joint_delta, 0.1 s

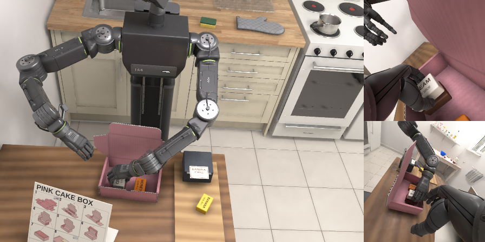R joints 63 63 -60 96 108 -72 -35, 493 -251 1022, -16 7 -98, 42 91 0, 60, tips 12 3 105, 17 75 105, 3 75 105, -10 76 102, -23 78 91. L joints 69 5 -90 56 115 -52 -64, 518 -111 879, -7 -12 -99, 13 98 -12, 39, tips 12 -14 104, 18 -66 105, 4 -66 105, -10 -66 102, -23 -66 91. Torso joints 770. Base. Camera 1398 -13 2148, -69 9 -72, 2 99 10

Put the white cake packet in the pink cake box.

R500500500500500500500499i500500500m500500500r500500500l500500500 L489493502483497502486486t500498500i500501500 B500500500
